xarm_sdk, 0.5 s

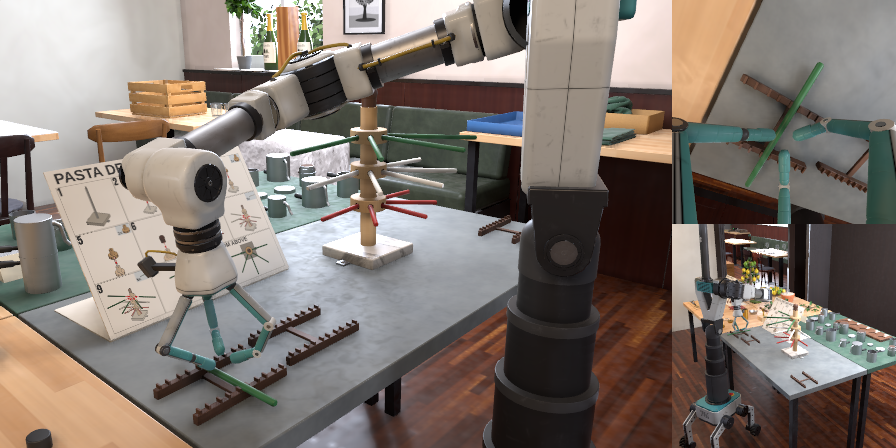R 444 133 17, -5 -11 -99, -42 -90 12, 25, tips 0 -19 168, 17 10 167, -16 10 167. Base. Camera 81 817 470, 26 -92 -29, -96 -27 -1
arm.set_servo_cartesian([444.5, 133.2, 17.2, 172.9, 0.0, -25.1])
arm.set_gripper_position(123)
arm.move_thumb(0.0, -19.2, 167.8)
arm.move_index(16.6, 9.9, 167.1)
arm.move_middle(-15.9, 9.7, 167.4)
base.move(0.0, 0.0, 0.0)

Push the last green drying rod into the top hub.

arm.set_servo_cartesian([443.9, 132.4, 2.5, 172.9, 0.0, -25.1])
arm.set_gripper_position(118)
arm.move_thumb(0.0, -17.7, 167.3)
arm.move_index(15.7, 9.4, 167.2)
arm.move_middle(-14.8, 8.7, 167.4)
